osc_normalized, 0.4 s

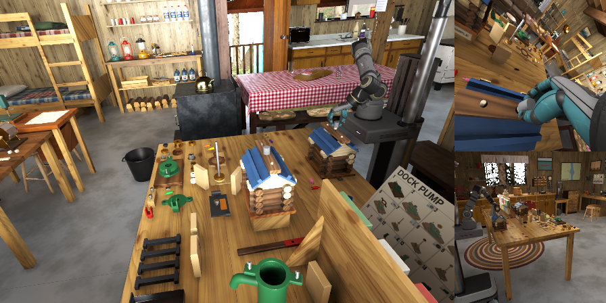R 399 256 1040, 1 -1 -100, 87 -50 1, 19, tips 13 23 104, 18 54 106, 3 54 105. Base. Camera 1007 1288 1545, -7 -87 -49, -99 12 -6

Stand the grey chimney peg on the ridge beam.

[0.006, -0.001, -0.013, 0.005, -0.004, 0.000, 0.91, 0.000, 0.000, 0.000, 0.000, 0.000, 0.000, 0.000, 0.000, 0.000, 0.000, 0.000, 0.000]
